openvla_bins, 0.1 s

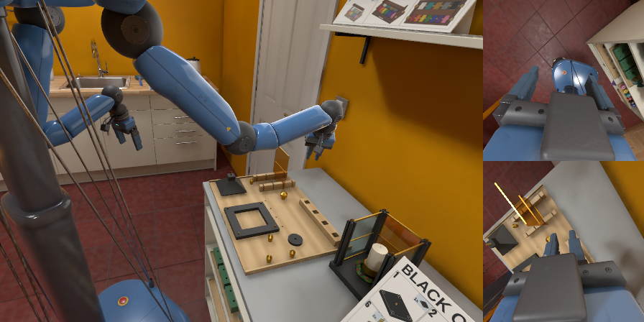R 275 -22 1023, -4 60 80, 99 15 -6, 23. L -478 -75 1142, 4 78 63, 86 29 -42, 94. Base. Camera 671, 6 -87 -48

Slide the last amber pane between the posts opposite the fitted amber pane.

118 120 141 132 117 120 62 128 128 128 128 128 128 255 128 128 128
